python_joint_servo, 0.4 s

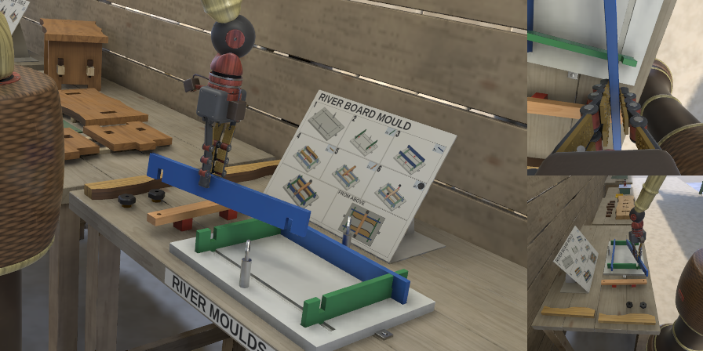R joints 39 14 48 94 -4 29 41, 384 -294 998, -8 3 -100, -97 -24 8, 12. Torso joints 418. Base. Camera -473 -1311 1464, 67 67 -32, 73 -67 10
arm.servo_j([0.676, 0.238, 0.839, 1.638, -0.065, 0.506, 0.711])
arm.gripper.move(0.012)
torso.move(0.418)
base.move(0.000, 0.000, 0.000)

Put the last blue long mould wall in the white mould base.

arm.servo_j([0.807, 0.370, 0.796, 1.487, -0.114, 0.573, 0.876])
arm.gripper.move(0.000)
